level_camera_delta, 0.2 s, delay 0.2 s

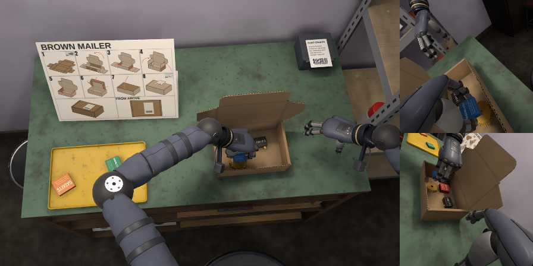R 390 1144 413, -7 100 5, -82 -9 56, 96, tips 15 -12 123, 24 105 124, 7 106 125, -10 40 66, -21 39 60. L 133 1186 381, 0 100 -1, -100 0 -9, 35, tips 15 -20 124, 24 -70 126, 7 -71 125, -10 -43 56, -22 -42 51. Base. Camera 1266, 0 93 36, 100 0 0

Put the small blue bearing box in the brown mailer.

R499499500500500500499t500501500i500500500m500500500r500500500l500500500 L502553499501500500485t501492499i500504499m500504500r500500500l500500500 B500500500
